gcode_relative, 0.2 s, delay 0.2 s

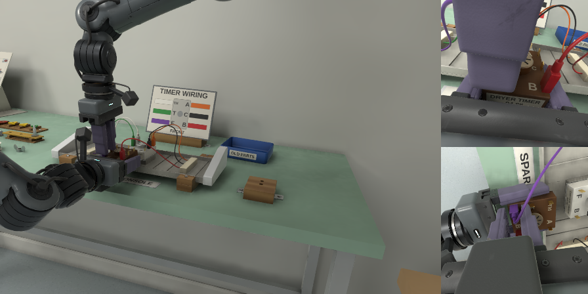R 381 25 74, 10 -2 -100, 97 -22 10, 21. L 421 -4 30, 97 -22 -7, -22 -97 0, 62. Base. Camera -301 -258 309, 95 1 -30, 3 -100 7

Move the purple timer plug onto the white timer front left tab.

T1 G91 G1 X-0.2 Y0.0 Z-0.4 A0.0 B0.0 C0.0 S0.0
T2 G91 G1 X0.0 Y0.0 Z0.0 A0.0 B0.0 C0.0 S52.0
